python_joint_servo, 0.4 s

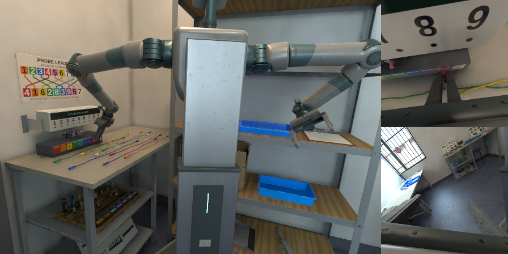R joints 69 111 -134 136 -84 93 -101, -117 -427 1048, -89 31 -33, 45 66 -60, 128. L joints 75 70 -119 92 -135 56 -63, 517 672 851, 19 46 -87, 92 -39 0, 10. Torso joints 850. Base. Camera -889 128 1235, 98 -7 -20, -6 -100 4
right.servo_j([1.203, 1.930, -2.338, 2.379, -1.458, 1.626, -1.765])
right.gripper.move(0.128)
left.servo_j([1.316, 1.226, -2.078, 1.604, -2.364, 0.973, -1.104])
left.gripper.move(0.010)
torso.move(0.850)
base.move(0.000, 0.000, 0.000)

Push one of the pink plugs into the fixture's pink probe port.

right.servo_j([1.203, 1.930, -2.339, 2.379, -1.459, 1.625, -1.766])
left.servo_j([1.315, 1.224, -2.077, 1.607, -2.366, 0.978, -1.100])
left.gripper.move(0.025)
